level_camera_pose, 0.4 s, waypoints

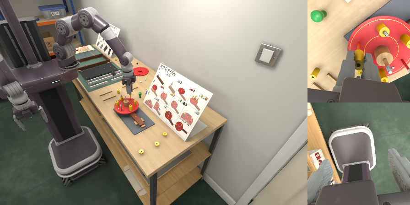R -630 656 617, 0 100 0, -81 0 -59, 94. L -154 636 890, 1 100 0, -19 0 -98, 16. Base. Camera 755, 0 64 77, 100 0 0
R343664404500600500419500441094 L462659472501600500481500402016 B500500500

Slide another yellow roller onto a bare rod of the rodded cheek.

L462662472501600500481500402000
